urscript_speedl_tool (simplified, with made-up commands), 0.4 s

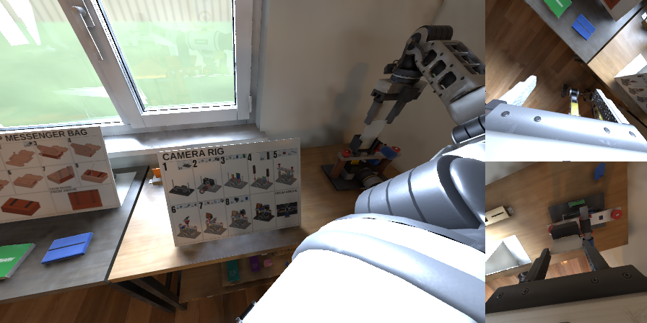R 450 248 491, 0 100 1, 100 0 9, 62. L -441 202 3, -9 99 12, 77 0 64, 110. Base. Head -40 41. Camera 539, 0 66 75, 100 0 0

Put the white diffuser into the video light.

right: speedl(in_tool([0.000, 0.000, 0.014, 0.00, 0.00, 0.00]), a=5)
right: rq_move(119)
left: speedl(in_tool([0.000, 0.000, 0.000, 0.00, 0.00, 0.00]), a=5)
left: rq_move(0)
set_base([0.000, 0.000, 0.000])
set_head([0.00, 0.00])
